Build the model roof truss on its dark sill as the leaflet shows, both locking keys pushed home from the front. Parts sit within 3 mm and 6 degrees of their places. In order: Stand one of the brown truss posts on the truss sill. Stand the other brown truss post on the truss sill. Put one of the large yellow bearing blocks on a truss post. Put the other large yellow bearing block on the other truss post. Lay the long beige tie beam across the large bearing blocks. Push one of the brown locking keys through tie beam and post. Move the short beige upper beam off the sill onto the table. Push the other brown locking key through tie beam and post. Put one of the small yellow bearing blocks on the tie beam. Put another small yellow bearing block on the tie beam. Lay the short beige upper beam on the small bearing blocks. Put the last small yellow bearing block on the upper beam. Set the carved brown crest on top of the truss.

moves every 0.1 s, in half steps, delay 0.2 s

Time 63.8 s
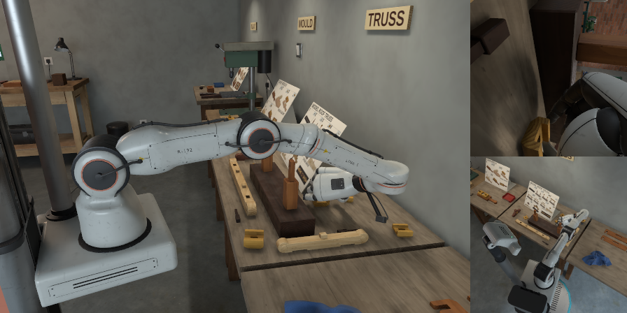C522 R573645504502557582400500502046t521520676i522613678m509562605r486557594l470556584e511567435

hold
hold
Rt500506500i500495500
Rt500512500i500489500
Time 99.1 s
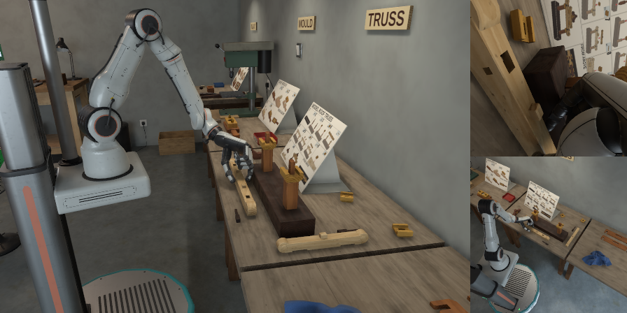C522 R502644542511577437599499515019t522537676i522594677m509561605r485557593l469555584e423502542

Rt500494502i499507502m500500503r500500503l500500502
Rt500498501i499502501m500500505l500499504
R499500499t501511498i501490498m500500501r500501501l500500501
Rt502526493i503474492m500500496r500500496l501501496
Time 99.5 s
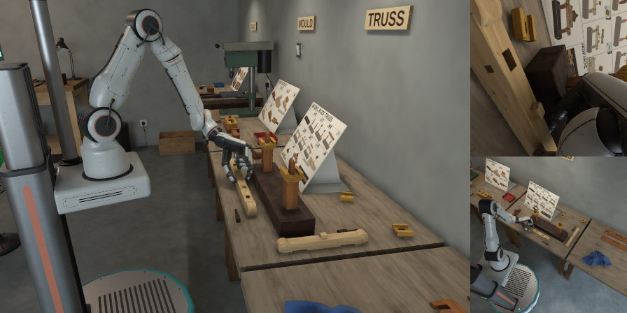C522 R502644542511577437599499515016t522540676i522593678m509561602r486557591l469556582e423502542

Rt502529491i504473491r500500496l501501496
Ri504473491m500500495r500500496l501501496
Rt503528491m500500496r500501496l501501497
Rm500500496r500501496l501501497
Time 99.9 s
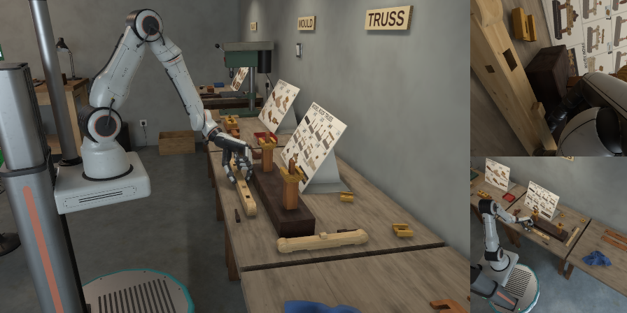C522 R502644542511577437599499515012t521543676i522590677m509561600r486557589l470557580e423502542

Ri505473490m500500496r500501496l500501497
Rm500500496r500501496l500501497
R499494499m500500496r500501496l500501497
R499478499m500501497r499501497l500501497
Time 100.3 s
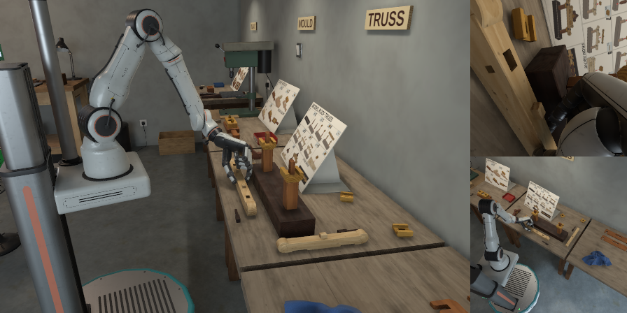C522 R502644542511577437599499516012t522543676i522589677m510562594r486558583l470558575e423502542

R500458497
R501432499m500502498r499502499
R501412499499498501500
R504400496
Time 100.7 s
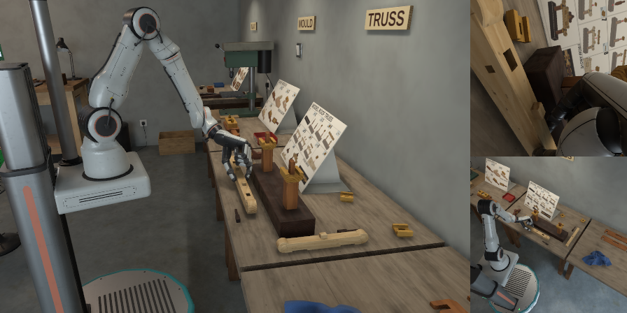C522 R502638542511577437599499516012t522543676i523589677m510563590r486559580l469560572e418498537

R508396491
R514398488
R519398485
R526398478
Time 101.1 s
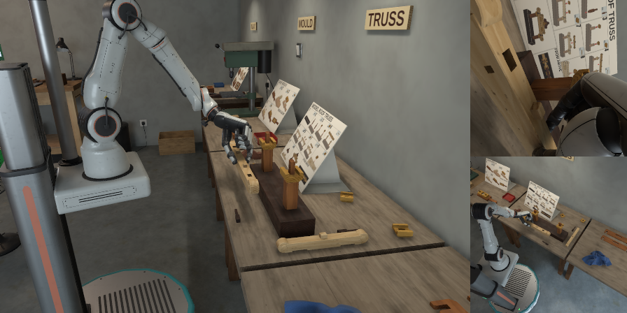C522 R504618541511577437599499517013t522543676i523589677m510564589r485561580l469560572e405491526

R532402472499500501500
R537408466
R543410463
R547418459
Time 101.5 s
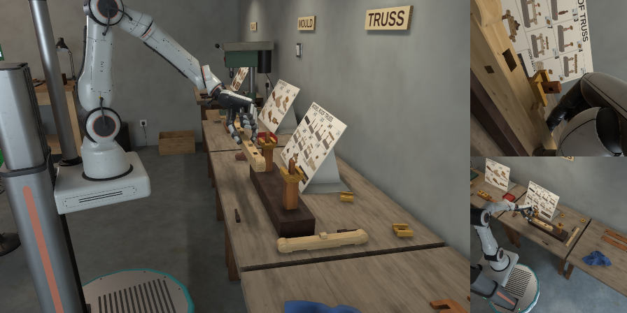C522 R510597536511577437599500517013t522543676i523589677m510564589r485561580l469560572e397489519

R551420454
R555426453
R561434450500500500500
R563458444
